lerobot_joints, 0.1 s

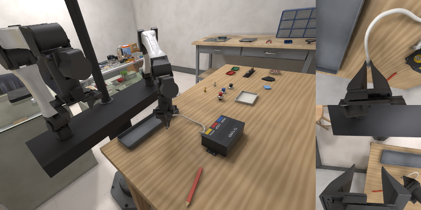R joints 9 -7 99 88 89 13, 247 -258 1029, -1 1 -100, 8 100 1, 75. L joints 38 40 76 46 82 -22, 424 1 860, 14 -29 -94, 88 47 -1, 11. Camera 759 -407 1289, -58 63 -52, 78 61 -13
{"right_j1.pos": 8.9, "right_j2.pos": -6.5, "right_j3.pos": 98.7, "right_j4.pos": 88.5, "right_j5.pos": 89.1, "right_j6.pos": 13.2, "right_grip.pos": 100, "left_j1.pos": 38.4, "left_j2.pos": 40.3, "left_j3.pos": 76.2, "left_j4.pos": 46.2, "left_j5.pos": 81.8, "left_j6.pos": -21.8, "left_grip.pos": 15}

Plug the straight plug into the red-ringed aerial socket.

{"right_j1.pos": 8.9, "right_j2.pos": -6.5, "right_j3.pos": 98.7, "right_j4.pos": 88.5, "right_j5.pos": 89.1, "right_j6.pos": 13.2, "right_grip.pos": 100, "left_j1.pos": 35.8, "left_j2.pos": 38.6, "left_j3.pos": 79.1, "left_j4.pos": 44.0, "left_j5.pos": 83.7, "left_j6.pos": -16.4, "left_grip.pos": 2}
